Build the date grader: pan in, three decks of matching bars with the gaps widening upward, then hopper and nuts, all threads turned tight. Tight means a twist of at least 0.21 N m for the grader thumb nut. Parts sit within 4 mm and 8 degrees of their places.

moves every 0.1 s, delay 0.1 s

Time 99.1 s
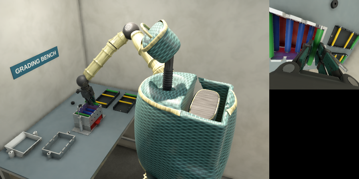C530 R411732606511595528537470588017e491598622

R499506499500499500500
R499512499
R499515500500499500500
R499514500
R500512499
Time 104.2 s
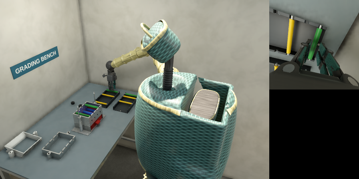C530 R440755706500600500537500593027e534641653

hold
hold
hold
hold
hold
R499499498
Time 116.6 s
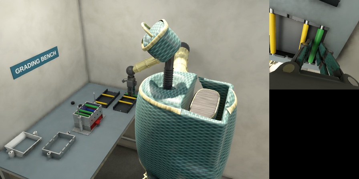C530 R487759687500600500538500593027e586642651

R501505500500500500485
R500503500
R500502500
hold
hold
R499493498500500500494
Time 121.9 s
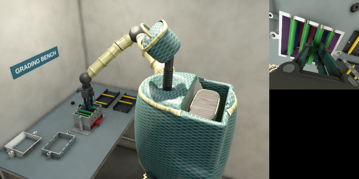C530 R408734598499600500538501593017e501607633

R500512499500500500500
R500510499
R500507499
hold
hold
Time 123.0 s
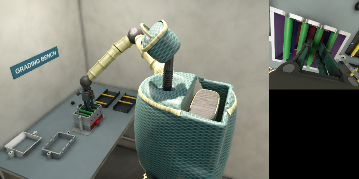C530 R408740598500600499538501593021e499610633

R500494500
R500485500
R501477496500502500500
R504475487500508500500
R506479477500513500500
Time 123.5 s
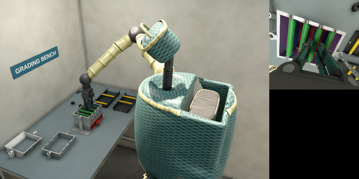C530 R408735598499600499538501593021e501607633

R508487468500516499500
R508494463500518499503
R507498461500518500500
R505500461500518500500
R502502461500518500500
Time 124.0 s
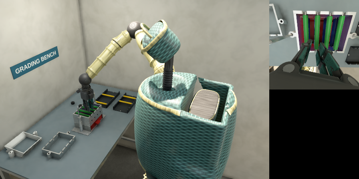C530 R411728581499600500564501577024e497596625

R499504460500518500500
R495505461500518500500
R492506462500518500500
R489507463499518500500
R485509464499518500500
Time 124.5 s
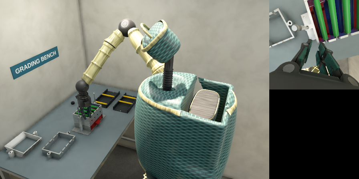C530 R410730560500600500586500552024e483590610

R483510466500518500500
R481511467500517500500
R479511468500517500500
R478512470500518500500
R477514471500518501500
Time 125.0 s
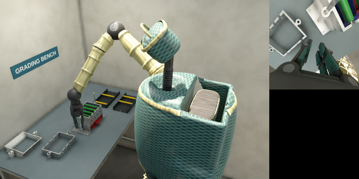C530 R401736542500600500598500521024e466590593

R477515472500518501500
R477517473500518500500
R478519475500518500500
R479523478500517501500
R483525483500516501500
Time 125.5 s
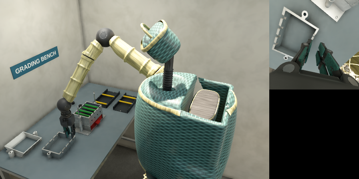C530 R388744527501600500599499487024e452596576

R490523490500513501500
R496517495499509501500
R499508499
hold
hold
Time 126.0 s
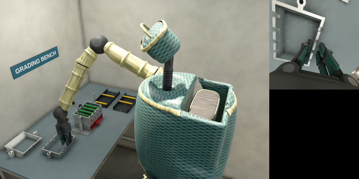C530 R383755522500600499594500467024e444603568

hold
R500511499
R501521499
R502523499
R500517499
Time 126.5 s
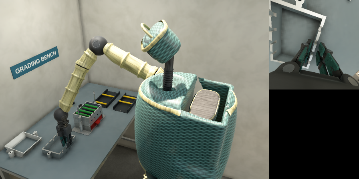C530 R383758521500600499595500467024e443606567

R501512500
R501507500501500500476
R500503500
R499502499500500500500
R500501500
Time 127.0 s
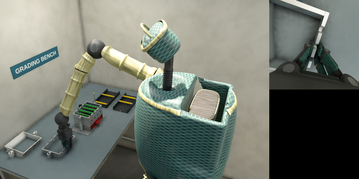C530 R383765521500600500594500467008e440610565

hold
hold
R500489500
R500477501
R497465509
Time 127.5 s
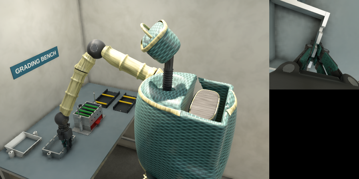C530 R383764521500600500594500467008e441609565

R495459518
R494457527500501502500
R494459534
R493460536
R493461536501501501500
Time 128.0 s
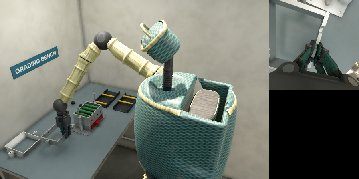C530 R381745532500600499594499467008e451599578

R495461536
R498461536
R500460536501501502500
R504461536
R509462534
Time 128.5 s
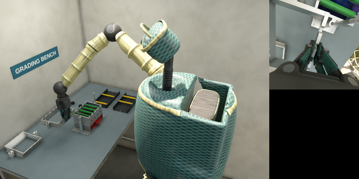C530 R379726550500600500594500466008e465590591

R515463533501501501500
R522466532
R529469530
R536475528500501501500
R541481527e544481517
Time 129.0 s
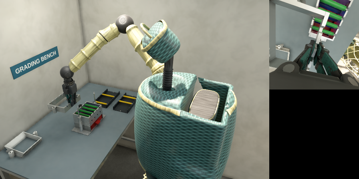C530 R389707570499600500593501464008e484581603

R544488525501501501500e543483515
R546492522e543486515
R544497519501501501500e540490515
R540501517e534493513
R529505513e523496509
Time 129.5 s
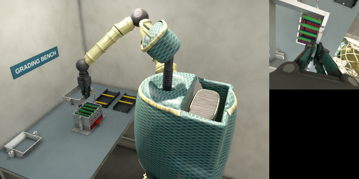C530 R412701583499600500593502463008e507573612

R518507507
R508505502
hold
hold
hold
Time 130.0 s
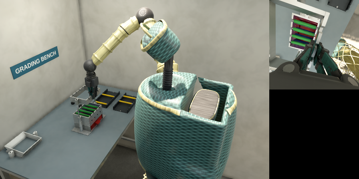C530 R421704587499600500593501462008e514573615

R500502499501500503500
R499507499
R499509499
R499509499501500502500
R500516499
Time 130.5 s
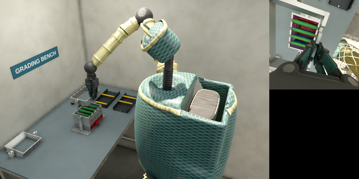C530 R421707587498600501593502462008e512574615

R501525499
R500534500
R499537501
R500532500
R501525499
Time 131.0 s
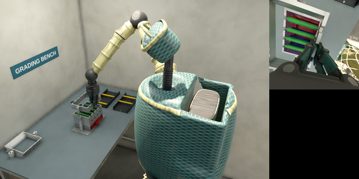C530 R421723587497600501593503462008e502579615

R501516499
R500510499
R500504499
hold
hold
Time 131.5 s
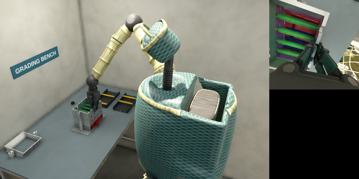C530 R421732587497600501593503462008e496583614

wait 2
R500498499500500501500
hold
R500499500500500500512
hold
R500500500501501501500
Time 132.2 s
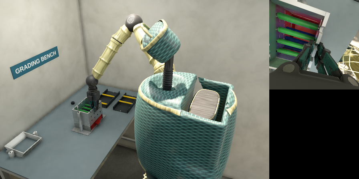C530 R421732587498600501593502462020e496583615

R500500500
hold
hold
R500495500
R501485499
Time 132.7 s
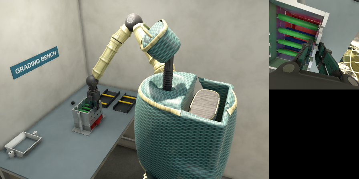C530 R421732587497600502592504462020e496582614

R502476501500498500500
R505474507500493500500
R508478518500487500500
R513487534499480499500
R516494545499475499503
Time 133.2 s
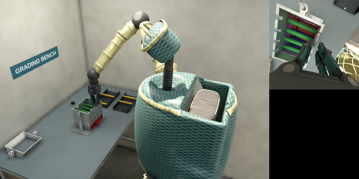C530 R423721592496600502597504475020e507580618

R516500549500473499500
R513505549500472499500
R508511548500472499500
R502518547501472500500
R496524545501472500500
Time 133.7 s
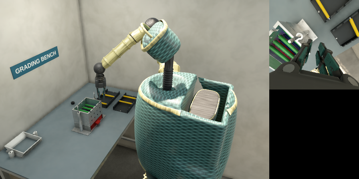C530 R430723618498600499597502525023e528594636

R491529542501472499500
R487531539501472499500
R485532537501473500500
R485532537501473501500
R486533536501473501500
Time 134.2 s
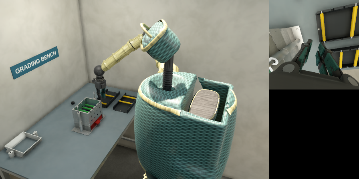C530 R425739641500600499572501569023e526611644

R486532532501474500500
R488529525501478500500
R492523515501484501500
R496516507501489501500
hold
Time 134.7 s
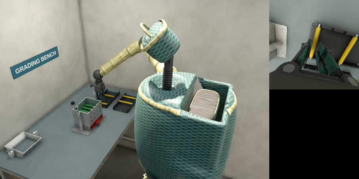C530 R420754655500600499540501591023e519626647

hold
R499499498
hold
hold
hold
R499499498
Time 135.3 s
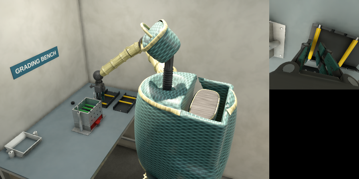C530 R420755655500600500538500593023e519628648

hold
hold
hold
R500506499
R499512499
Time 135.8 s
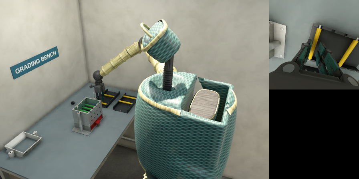C530 R420755655500600500538500593023e518628647

R499514499
R500511500
R500507500
R500504500500500501486
R500502499
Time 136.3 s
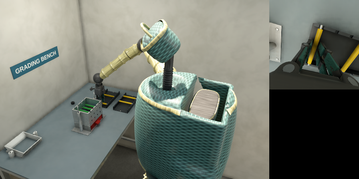C530 R419762654500600500538501593023e516631647

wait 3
R500500500500500500496
R500500500500500500504
hold
hold
R500486499
R498472498
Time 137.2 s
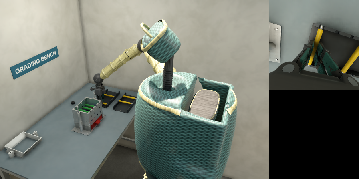C530 R420762655499600499538501593013e516631648

R490460491499500500500
R482457483498500500500
R475456477498500500500
R472459474498500501500
R471460471497500501500
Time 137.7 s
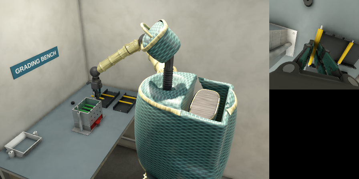C530 R414745650498600498538503592013e517622646

R471463468497500501500
R471465464497500501500
R474469460497500501500
R481477454497500501500
R489486448497500501500
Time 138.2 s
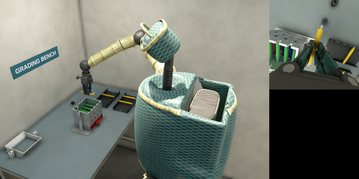C530 R397724631496600493538508592013e509614640

R498494445497500501500
R504498444497500501500e494487491
R508499444497500501500e495487492
R510499444497500501500e495488492
R510499447497500501500
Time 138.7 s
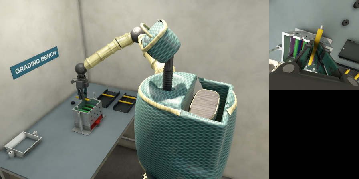C530 R396720605495599489538513592013e504607635

R509500452497500501500
R507503463
R505506476498500500500
R502505488
hold
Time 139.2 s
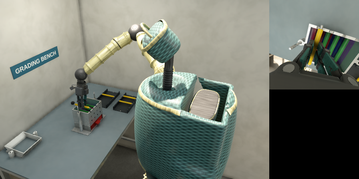C530 R400721580493599485538517591013e500603631

hold
hold
R501505499
R501512499500499500500
R500515500
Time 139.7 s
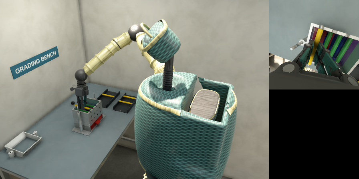C530 R400722579493598484538518591013e499604631

R499514500
R500511500500500501500
R501509499
R501506500
R500502500
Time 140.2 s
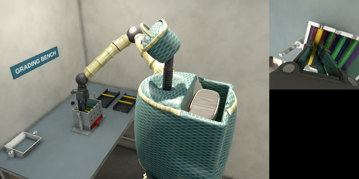C530 R400729579493598483537518591013e497607631

hold
hold
R500501500500500500510
R500501500500500500504
hold
R499499500
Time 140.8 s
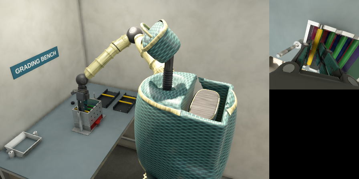C530 R400730579493598483537518591020e497608631

hold
hold
hold
R500499500
R501494500
R501485501
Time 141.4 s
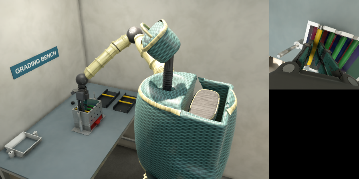C530 R400730579493598483537518591017e497607631

R504480505
R508480509501500499500
R516483516
R526488525501500499500
R534494532502500499506
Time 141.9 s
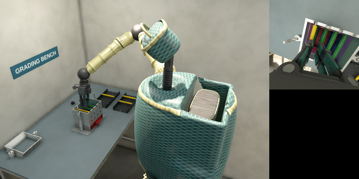C530 R405720585493599484537517591017e505604633

R537498536502500499500
R537501536502500499500
R536505536503500499500
R536508537503500498500
R535511537502500498500
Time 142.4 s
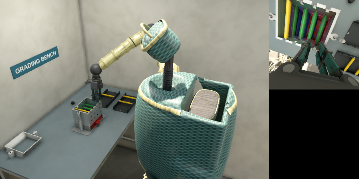C530 R425721604494599488537513592023e528605642

R534513538502500499500
R534516538503500499500
R533518536503500498500
R531520535503500498500
R531522535503500499500
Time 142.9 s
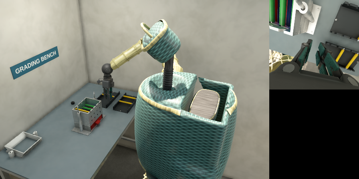C530 R444729624496600492537509592023e548612648

R531522535503500499500
R532523535
R531524534503500499500
R531525533503500498500
R530525532503500498500
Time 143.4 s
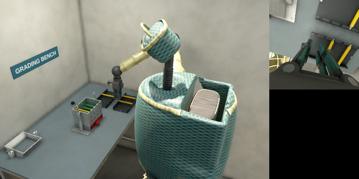C530 R459740641497600496538505593023e566623651

R527523528
R524522524502500499500
R518520517502500499500
R511516510
R505509505502500500500
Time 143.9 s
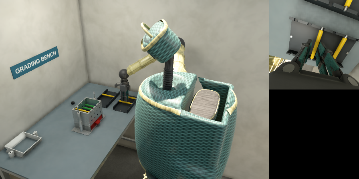C530 R473752655499600499538502593023e577633652

R502503501
hold
R500500499
R500500500
hold
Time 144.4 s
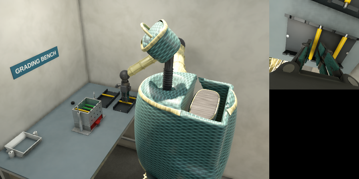C530 R474755657499600500538500593023e577634652

hold
hold
R500499500
hold
hold
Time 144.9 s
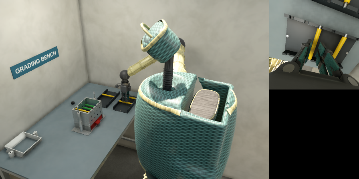C530 R475755657499600500538500593023e577634652

hold
R500506499
R500513500
R500514500
R499511500
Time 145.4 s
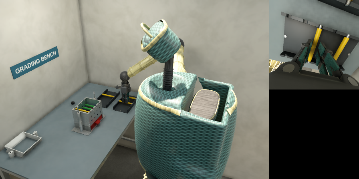C530 R475758657500600500538500593023e576634652

R499506499
R500503499500500500486
R500502499
hold
hold
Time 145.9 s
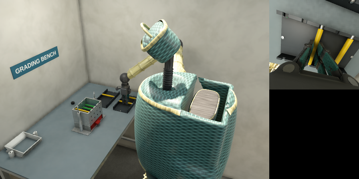C530 R474762657500600500538500593013e573634653

hold
R500500500500500500496
R500500500500500500504
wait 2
R500489499
R499476498
R492467491501500500500
R484465482502500499500
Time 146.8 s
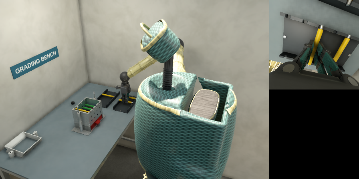C530 R474759657499600500538500593013e576634652

R476467474502500498500
R471468468502500498500
R471470464503500499500
R471472462
R472474461502500499500
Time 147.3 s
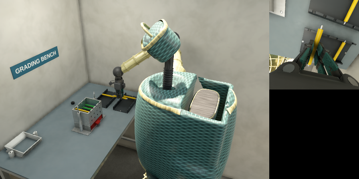C530 R462740644501600504538495592013e564620650

R473476462502500499500
R474478462502500499500
R475478459
R475477457502500499500
R474478458502500499500
